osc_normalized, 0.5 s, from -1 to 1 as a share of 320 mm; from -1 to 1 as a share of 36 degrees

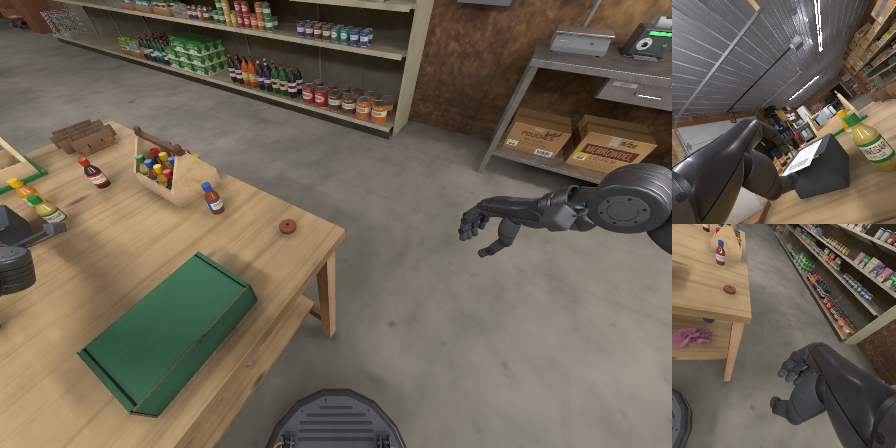R 396 -280 982, -7 16 -99, 90 43 0, 30, tips 15 24 124, 21 69 125, 4 69 125, -12 70 122, -27 72 109. L 437 800 945, 34 71 -62, -26 -56 -79, 30, tips 15 -24 124, 21 -69 125, 4 -69 125, -12 -70 122, -28 -72 110. Base. Head 0 46. Camera 90 1 1381, 67 0 -75, 0 -100 0

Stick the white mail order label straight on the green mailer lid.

[0.001, 0.001, 0.000, 0.000, 0.000, 0.000, 0.37, 0.000, 0.000, 0.000, 0.000, 0.000, 0.000, 0.000, 0.000, 0.000, 0.000, 0.000, 0.000, 0.000, 0.000, 0.000, 0.044, 0.102, -0.068, 0.160, -0.073, -0.005, 0.38, 0.000, 0.000, 0.000, 0.000, 0.000, 0.000, 0.000, 0.000, 0.000, 0.000, 0.000, 0.000, 0.000, 0.000, 0.000, 0.000, 0.000, 0.000, 0.000, 0.000]
